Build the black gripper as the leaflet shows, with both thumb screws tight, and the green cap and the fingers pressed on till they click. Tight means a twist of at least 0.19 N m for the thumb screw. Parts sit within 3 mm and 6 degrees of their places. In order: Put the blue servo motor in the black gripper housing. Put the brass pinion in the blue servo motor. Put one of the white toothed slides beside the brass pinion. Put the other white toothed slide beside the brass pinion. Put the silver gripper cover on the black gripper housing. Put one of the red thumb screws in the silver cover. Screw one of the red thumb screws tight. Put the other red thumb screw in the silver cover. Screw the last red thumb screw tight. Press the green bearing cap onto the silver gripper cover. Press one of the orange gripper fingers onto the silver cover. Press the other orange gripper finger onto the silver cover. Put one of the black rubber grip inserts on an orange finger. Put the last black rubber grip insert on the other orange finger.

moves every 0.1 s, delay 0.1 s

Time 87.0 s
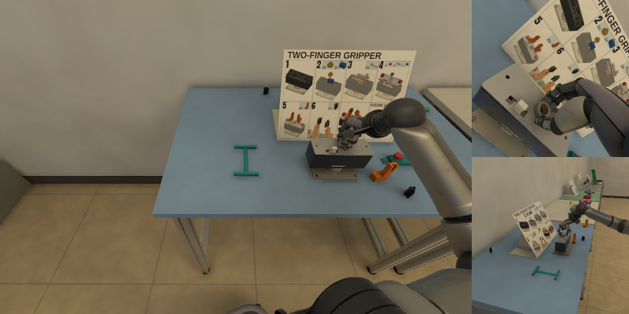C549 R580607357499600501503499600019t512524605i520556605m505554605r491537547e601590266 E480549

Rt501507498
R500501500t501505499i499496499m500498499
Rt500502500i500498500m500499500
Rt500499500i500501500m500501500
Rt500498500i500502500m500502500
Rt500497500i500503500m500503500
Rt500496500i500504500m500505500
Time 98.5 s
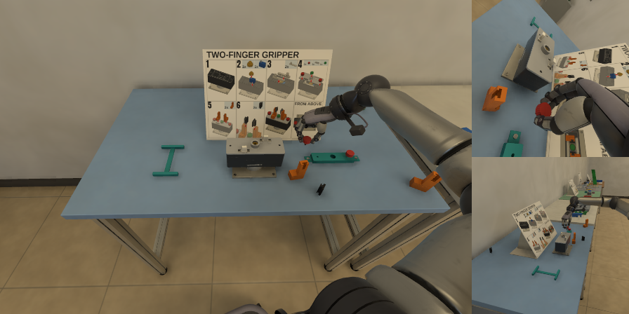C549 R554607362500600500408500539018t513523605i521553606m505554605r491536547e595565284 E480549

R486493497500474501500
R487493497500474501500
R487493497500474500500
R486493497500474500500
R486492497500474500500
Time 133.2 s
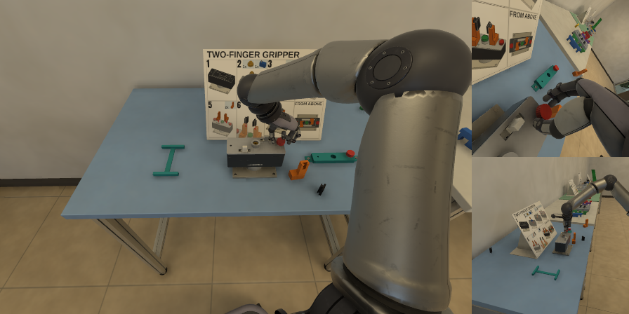C549 R534606359500600501598500518030t513519604i521561606m505562605r491534552e544526299 E480549

R498499499500426500500e561498471
R498499499500426500500
R498499498500426500500
R498499498500428500500e564525474
R498500498501430500500
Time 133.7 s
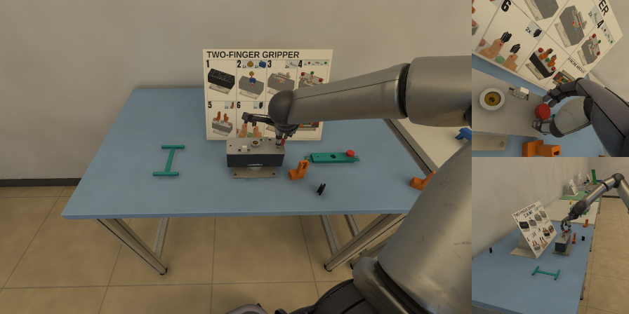C549 R534606359500600499528501596031t512518605i520561606m505562605r491534555e572527286 E480549

R498500499501434500500e554541483
R498499500502438500500e551557491
R498499501502440500500e547574499
R499499501501439500500e535576506
R501500500501437499500
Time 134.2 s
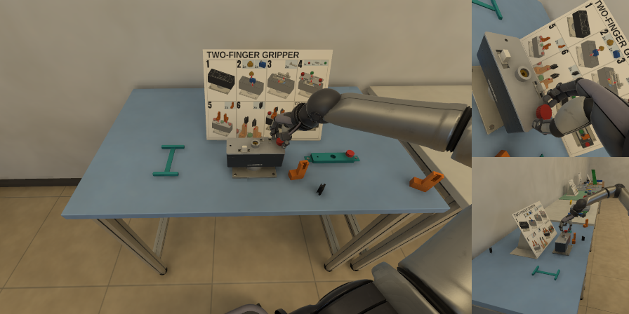C549 R533606359500600500446500584031t512518605i520561606m505562605r491534555e591549282 E480549

R502500499500434499500
R501499499501431500500
R499498499501429501500
R497498500500427502500
R496498500500425502500
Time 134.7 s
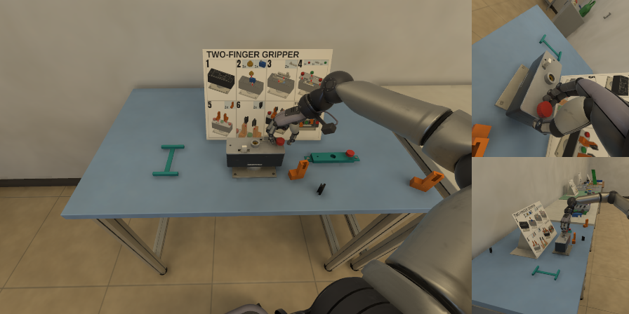C549 R534606359502600500400502508031t512518605i520561606m505562605r491534555e586554293 E480549

R496498500500425502500
R496499499500425502500
R497499499500427501500t500504500i499496500m500498500
R498499498499443500500t500506500i499494500m500495500
Rt500506500i500494500
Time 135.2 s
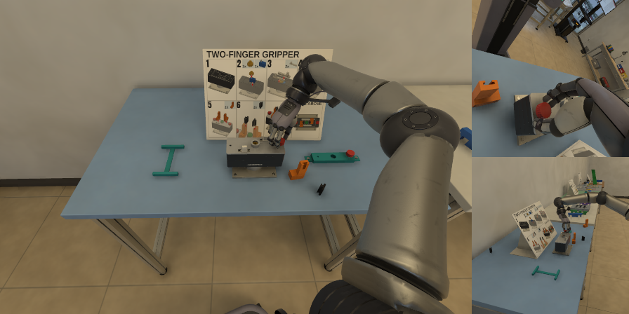C549 R533606359500600501438501422026t513520605i520558606m505560605r491534555e564554308 E480549

Rt500506500i500494500m500495500
Rt500501500i500494500m500495500
Rt500500499i500499499m500495500
R499499499500502500500i500499499m500495500
R499499500501518500500t501510498i499495499m500499499
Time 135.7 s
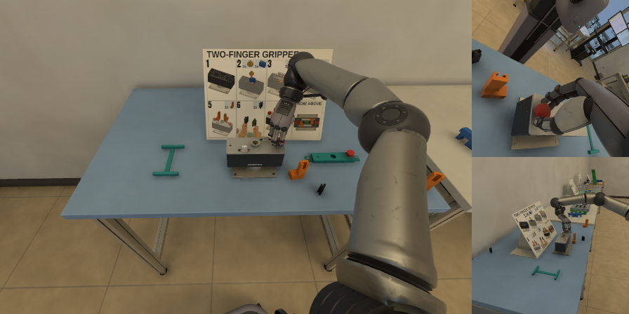C549 R533605359500600500448500414021t513521605i520555605m505554606r491534555e561554310 E480549

R500499500501539500500t501516496i499492498m500497498r500500498e534499483
R500499499501557500500t501517496i499491498m500496498
R500499499500566501500m500495498r500500498
R499499499500570501500t503515496i498490497m500494497r500500498
R499499499500571501500t504517495i498489497m500493497r500500498
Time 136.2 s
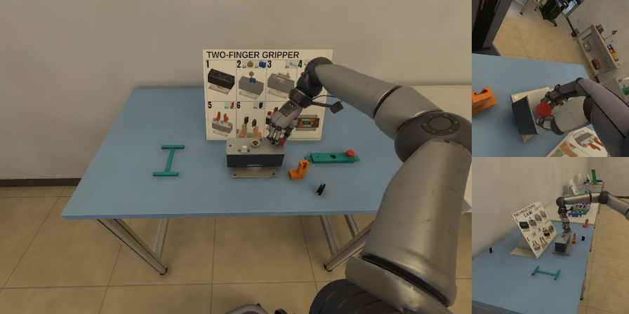C549 R534606359502600501406502466017t511524604i521554606m505554605r491534553e577554300 E480549

R499499499501571501500t505518494i497488496m500492496r500500498
R499499499501571502500r500500498e541512458
R498499499501569502500m499492497r500500498
R498499499501567502500r500501498
R497499499502565502500e511492479
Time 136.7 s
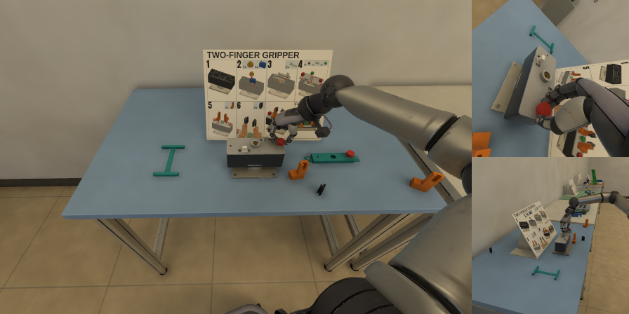C549 R534606359502600499418502557017t512525604i520554606m505554605r491534550e592556285 E480549

R497499499502563501500r500501498e504490488
R498499499502562501500e498493499
R498498500501559501500e494498508
R499498500502557501500r500501498e486491515
R499498500502555500500
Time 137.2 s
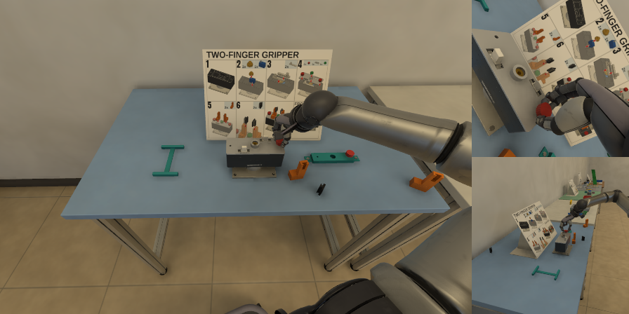C549 R533606359500600499486501599017t511525604i520554606m504554605r491536548e591553284 E480549

R499498500501555500500e469470522
R499498500501554500500t506518495
R499498500501554500500
R499498500501554500500
R499498499501554499500
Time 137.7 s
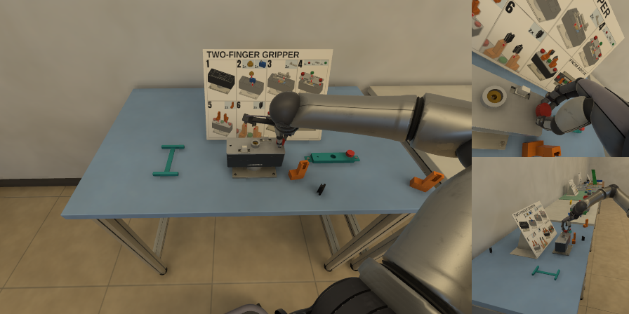C549 R534606359500600500556500583017t510524605i520553606m505554605r491536546e578541293 E480549

R499499499501554499500t508519494
R499499499501554500500
R499498499500554500500t511519494
R499498498500548500500
R499498498500533500500e478503513
